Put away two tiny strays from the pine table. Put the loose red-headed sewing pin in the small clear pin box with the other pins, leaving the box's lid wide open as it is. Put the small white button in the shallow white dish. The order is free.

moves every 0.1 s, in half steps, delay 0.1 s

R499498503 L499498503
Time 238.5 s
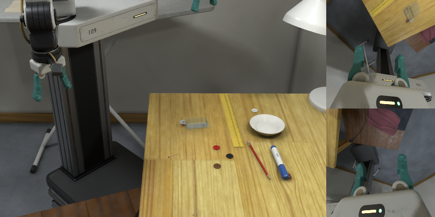C532 R426639499500600500428500431072e417533555 L529617592500600500428500431072e482526642

L506508499
L515522494499498498500
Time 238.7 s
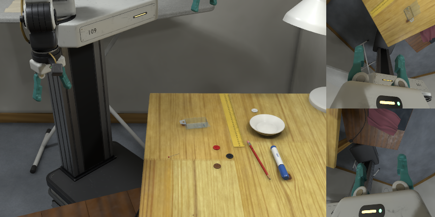C532 R426639499500600500428500431072e417533555 L529617592500600500428500431072e482526642

L529542487496498497500
L543560478495498496464
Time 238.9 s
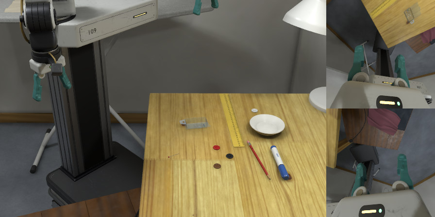C532 R426639499500600500428500431072e417533555 L531620591500600500428500430072e484526640

L551572473495496496500
L555578471495496496500
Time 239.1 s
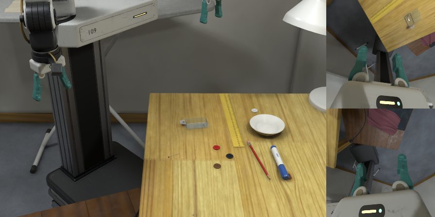C532 R426639499500600500428500431072e417533555 L536627589501600499429500430046e489527635

L558580472495496494500
L558580472495498494500
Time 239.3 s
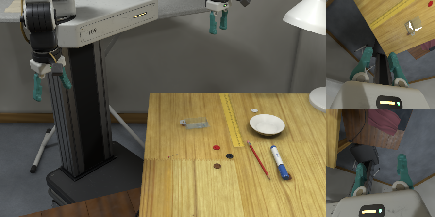C532 R426639499500600500428500431072e417533555 L542636585502600498430500429036e496531628

L558580469495498494500
L557582470495496494500
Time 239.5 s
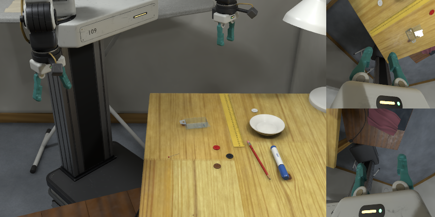C532 R426639499500600500428500431072e417533555 L548644582504600496430500428036e503535622

L558582469495496494500
L558582469495496494500
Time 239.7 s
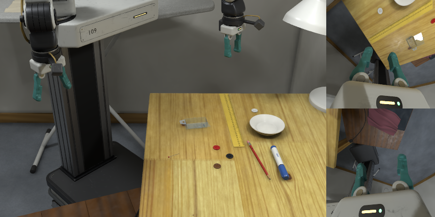C532 R426639499500600500428500431072e416532555 L554653579506600495432500427036e509541617

L557580470495496494500
L557582470495496494500
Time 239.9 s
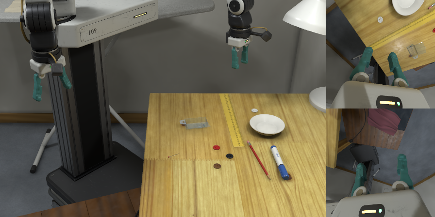C532 R426639499500600500428500431072e417532555 L560662575507600494433500426036e515548613

L553582472495496494500
L550584474494498492500
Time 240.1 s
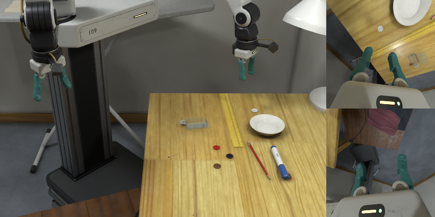C532 R426639499500600500428500431072e417532555 L566670572509599493434500425036e520557609

L537582481495498494500
L525574487495498494500
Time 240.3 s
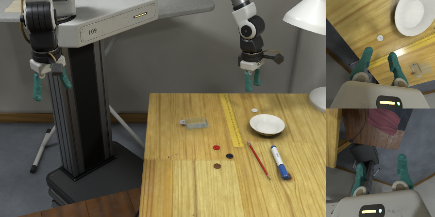C532 R426639499500600500428500431072e416532555 L571679570511599491434501425036e525566606

L514562493495496496500
L508546498495498496500
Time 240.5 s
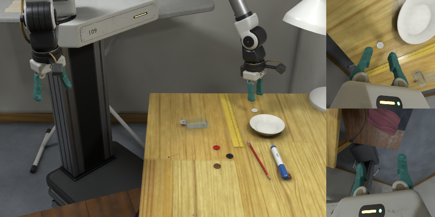C532 R426639499500600500428500431072e416532555 L573687568512599490435500424036e527573605

L503526501
hold
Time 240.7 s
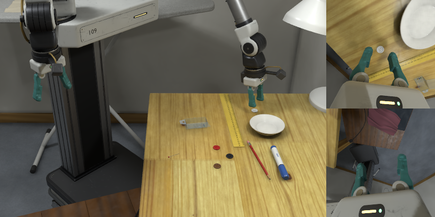C532 R426639499500600500428500431072e416532555 L574691568513599489436500424036e528578604

hold
hold
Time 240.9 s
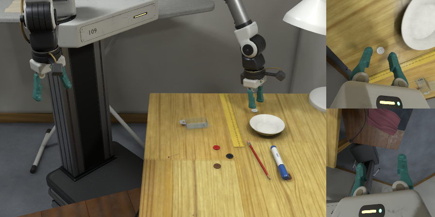C532 R426639499500600500428500431072e416532555 L574692568513598489435500424036e528579604

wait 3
L499496503
hold
hold
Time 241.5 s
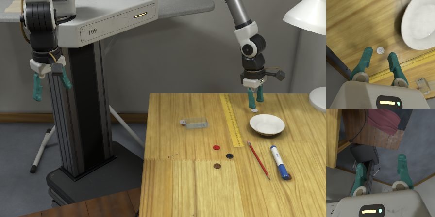C532 R426639499500600500428500431072e417532555 L574692568513598489435500424036e528579604

L498502501500500500495
L500512500
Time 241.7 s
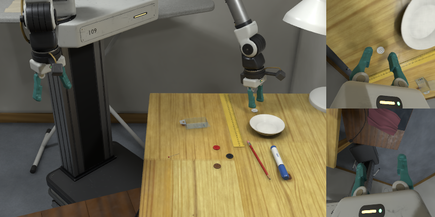C532 R426639499500600500428500431072e417532555 L574692568513598489435500424036e528579604

L500522500500498500500
L500524500
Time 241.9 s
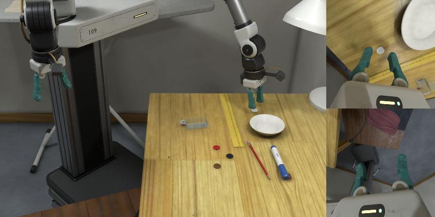C532 R426639499500600500428500431072e417532555 L574693568513598489435500424036e529580604

L500520500
L500516500
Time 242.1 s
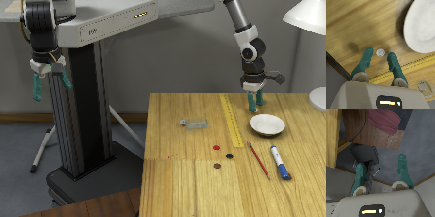C532 R426639499500600500428500431072e417532555 L574696568513599489436500423031e529583604

L498512501
L498508501
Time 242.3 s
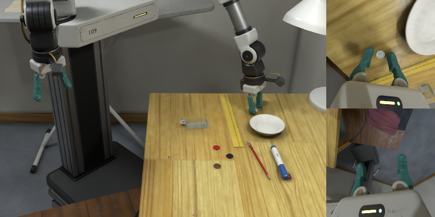C532 R426639499500600500428500431072e416532555 L574698568513599489436500423031e529584603

hold
L499504503500500500484
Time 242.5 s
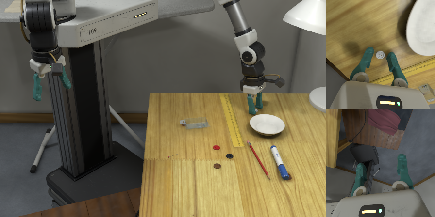C532 R426639499500600500428500431072e417532555 L574698568513598489436500423031e529585603

hold
hold
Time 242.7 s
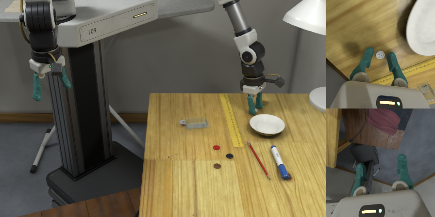C532 R426639499500600500428500431072e417533555 L574698568514598489436500423031e529585603

hold
hold
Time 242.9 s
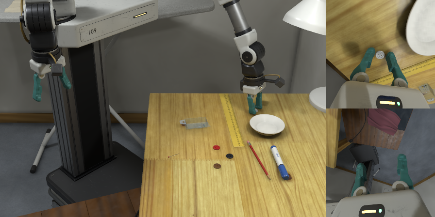C532 R426639499500600500428500431072e417533555 L574698568513598489436500423019e529585604

hold
L499494503500500500495
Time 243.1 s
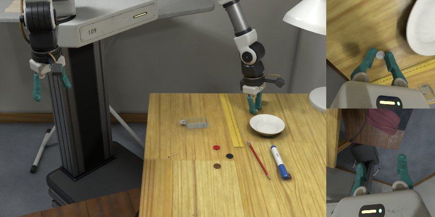C532 R426639499500600500428500431072e417533555 L574698568513598489436500423019e529585603

L499478503
L500466500
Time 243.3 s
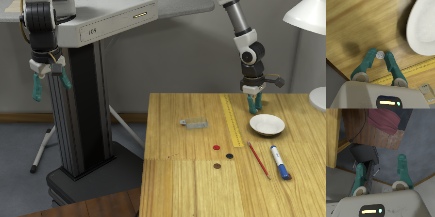C532 R426639499500600500428500431072e417533555 L574698568513599489436500423019e529585603

L498464501
L499472503
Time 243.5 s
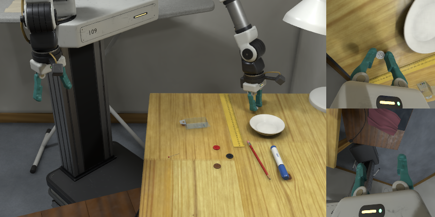C532 R426639499500600500428500431072e417533555 L574695568514598489436500423019e529582604

hold
hold
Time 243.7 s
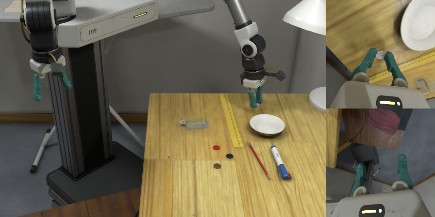C532 R426639499500600500428500431072e416532555 L574692568514598489436500423019e528579604

L500498500
hold
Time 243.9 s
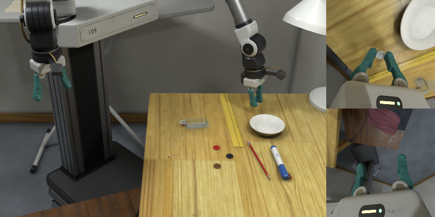C532 R426639499500600500428500431072e417532555 L574691568513599489436500423019e528579604

hold
hold
